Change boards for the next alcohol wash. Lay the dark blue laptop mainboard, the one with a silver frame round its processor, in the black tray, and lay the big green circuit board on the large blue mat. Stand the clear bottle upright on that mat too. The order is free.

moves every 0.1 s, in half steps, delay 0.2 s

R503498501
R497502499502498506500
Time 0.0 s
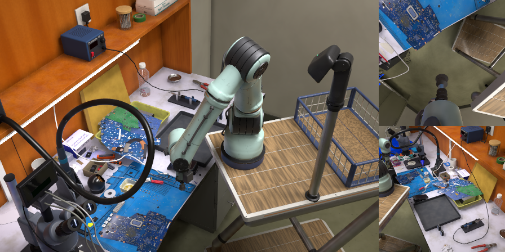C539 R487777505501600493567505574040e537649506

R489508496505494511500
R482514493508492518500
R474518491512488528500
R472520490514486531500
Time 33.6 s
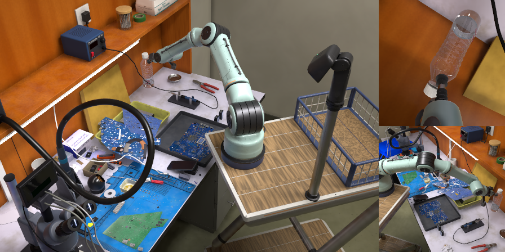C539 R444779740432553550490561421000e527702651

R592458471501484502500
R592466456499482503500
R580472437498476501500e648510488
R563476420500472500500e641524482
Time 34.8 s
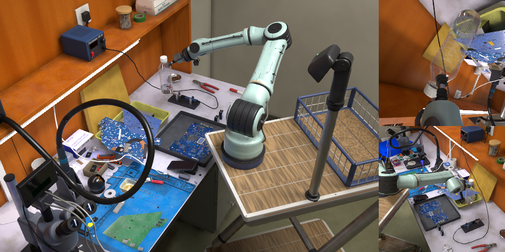C539 R468764691415553507533561428000e588704645

R474496396498470501500e509524505
R474496396500470500500e503522507
R474496396500470500500e497518508
R474498396500470500500e490516511
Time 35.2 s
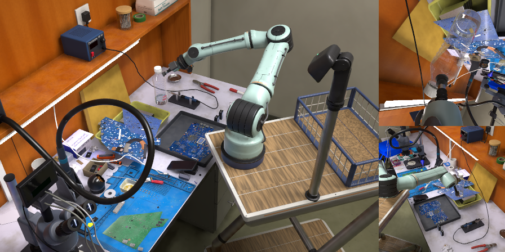C539 R463764668416553487548561436000e590708646

R476498395500470500500e483514512
R476496395500470500500e480512513
R475496393500472500500e472512516
R476496395500472500500e466510517
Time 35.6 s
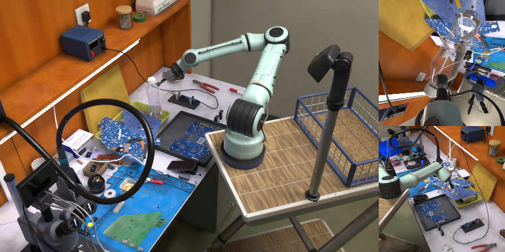C539 R458764648420553471560561447000e588710647

R474496396500470500500
R476498395500470500500
R478500394500472500500e449508518
R479500396500472500500e443510518
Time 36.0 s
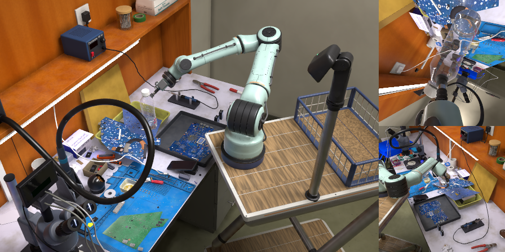C539 R451764622430553452571561464000e577711652

R481504395498472501500
R482508394498472501500
R485510395500472500500e425504513
R488512396500472500500e420502511
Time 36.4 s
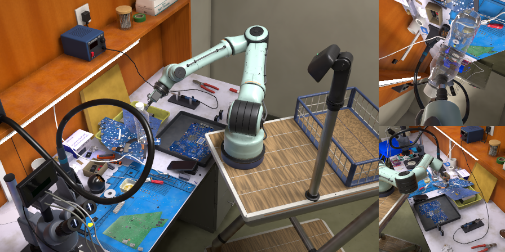C539 R447765602440553440576561477000e567712654

R491516395500474500500e415500506
R493518394500474500500e409498502
R494520396500474500500e404498496
R495524398500476500500e400496491
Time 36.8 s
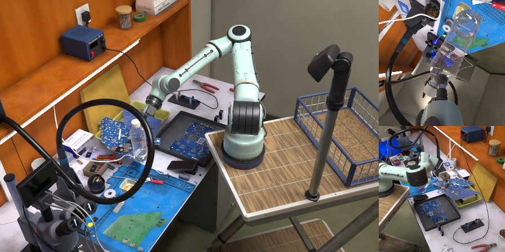C539 R444769576456553427579561496000e544712656

R497530399500476500500e395498485
R499538402500476500500e393500479
R498556416500480500500e395506474
R499572433502484499500e403516472
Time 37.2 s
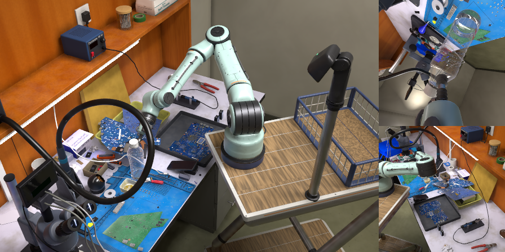C539 R443775557469552421579561509000e527711654

R501572456502490499500e427520477
R501562478
R501548493
R501534497
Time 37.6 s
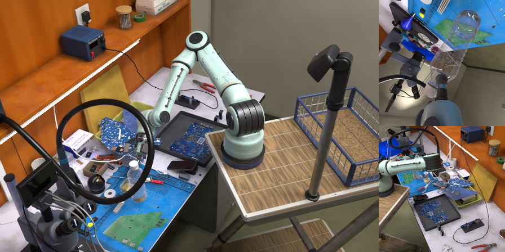C539 R443790544477553418578560517000e506714649

R502522499
R502512499500500500500
R502508499
R502504499
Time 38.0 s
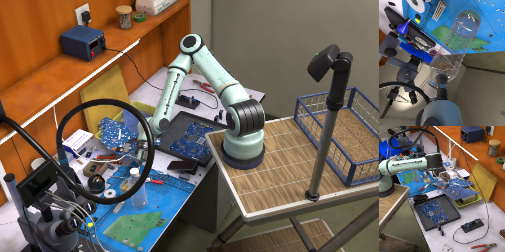C539 R443798543477553418578560517000e500717647

hold
R504500498501500502530
hold
R501500497
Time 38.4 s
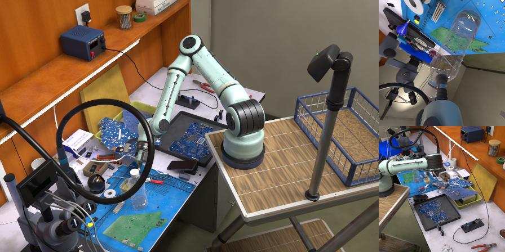C539 R443798544477553418578561517000e500717647

hold
hold
hold
hold
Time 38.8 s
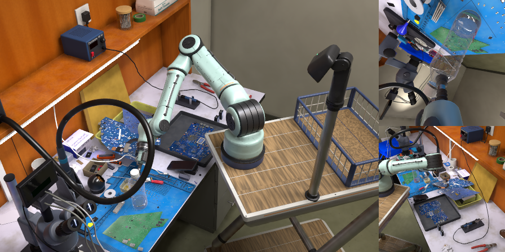C539 R443799543477553418577561518040e500717646

hold
R505496507
R507492517
R511486530
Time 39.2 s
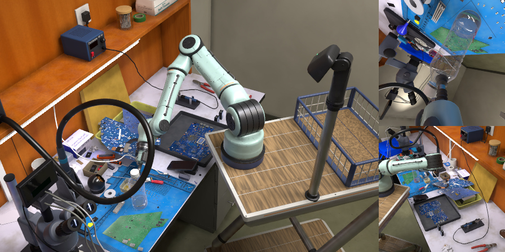C539 R443799544477553418578561518040e500717646

R513480540
R516464552e592548541
R518454557
R518456551
